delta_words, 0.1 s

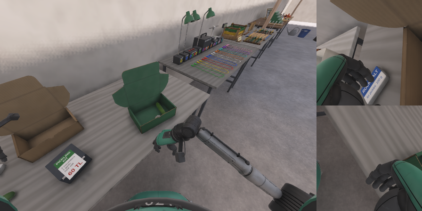R 36 524 206, 14 98 -10, -93 17 32, 58, tips 15 10 124, 21 83 125, 4 83 125, -12 84 122, -27 86 109. L -684 495 164, -6 97 -22, 100 5 -8, 40, tips 15 -19 124, 21 -74 125, 4 -74 126, -12 -75 121, -28 -77 109. Base. Head 0 43. Camera 1377, 0 72 69, 100 0 0

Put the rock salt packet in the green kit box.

R right 0t500500500i500500500m500500500r500500500 L left 53 down 7 near 22 ccw 10 tipright 1 close 1t500500500i500501500m500500500r500500500l500500500 B500500500
